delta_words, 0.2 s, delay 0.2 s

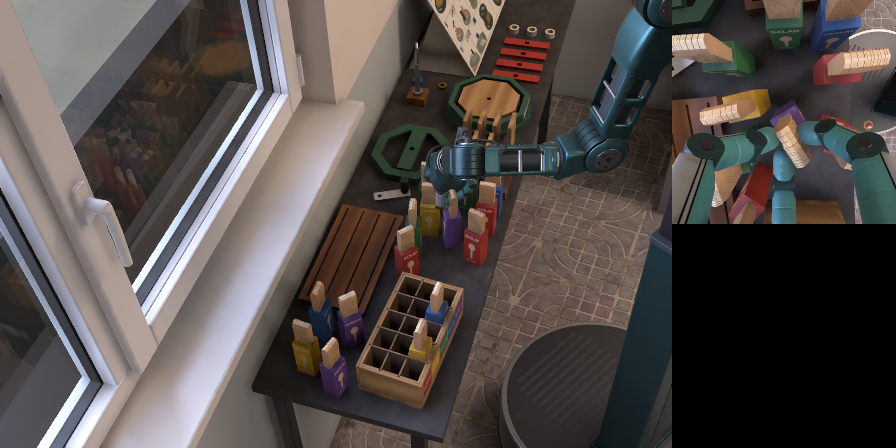R 125 1364 1324, 6 97 25, 57 17 -80, 15, tips 0 -13 150, 18 10 152, -11 6 150. Base. Camera 1527, -7 73 68, 100 9 0

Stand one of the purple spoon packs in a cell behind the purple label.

R left 1 up 98 near 5 tipaway 0 close 15t500507496i483490491m510494494 B500500500
